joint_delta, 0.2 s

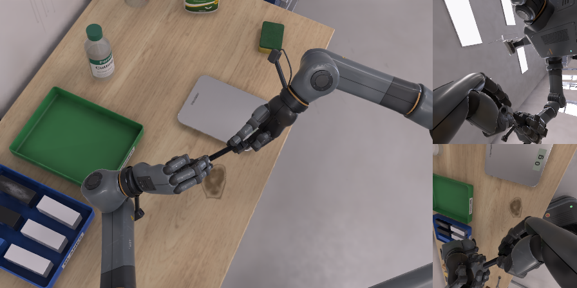R joints 77 33 -56 78 -65 70 -59, 501 177 255, -33 94 -11, 12 -7 -99, 7, tips 17 37 123, 25 61 124, 6 61 124, -14 43 57. L joints 29 79 -47 88 18 99 25, 478 262 252, 22 -98 0, 63 14 -76, 12, tips 17 -32 123, 25 -61 125, 6 -62 124, -14 -43 56. Torso joints 655. Camera 88 456 1223, 39 -22 -89, -35 -93 8

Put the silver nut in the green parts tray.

R464576508656334319445493t503523490i499486495m499490496r500500500 L440553488599633416618488t502482494i499509497m500509496r500501501
